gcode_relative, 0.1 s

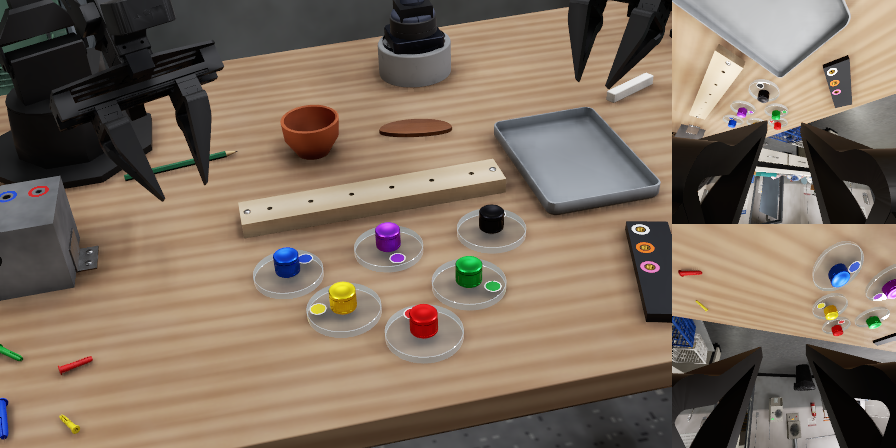R 426 -316 865, 62 25 -74, -38 92 -1, 40. L 356 96 865, 43 -51 -74, 76 65 0, 30. Camera 1090 -263 1258, -81 10 -57, 18 98 -9

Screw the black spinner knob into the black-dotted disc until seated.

T1 G91 G1 X0.0 Y0.0 Z0.0 A0.0 B0.0 C0.0 S55.7
T2 G91 G1 X0.0 Y0.3 Z-0.2 A0.1 B0.0 C0.1 S42.6
